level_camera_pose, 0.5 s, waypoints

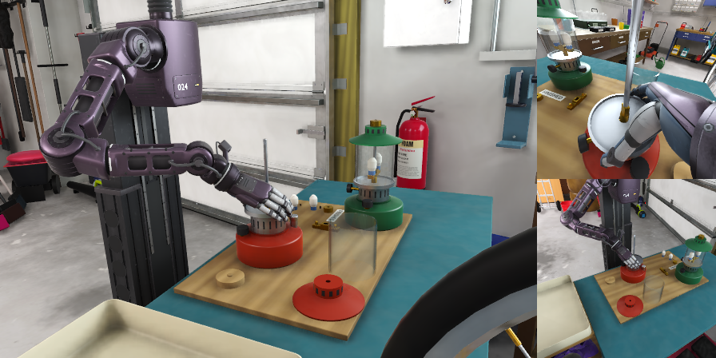R -15 333 912, 27 82 50, 89 -1 -46, 81, tips 14 -19 99, 18 98 100, 3 96 102, -11 92 101, -24 89 85. Base. Camera 1281, -1 28 96, 100 4 0
R496583478527582550589499454081t500500500i500500500m500500500r500500500l500500500 B500500500

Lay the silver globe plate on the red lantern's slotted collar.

R496584478t500502501i499495502m500497500r501499500 B500499500
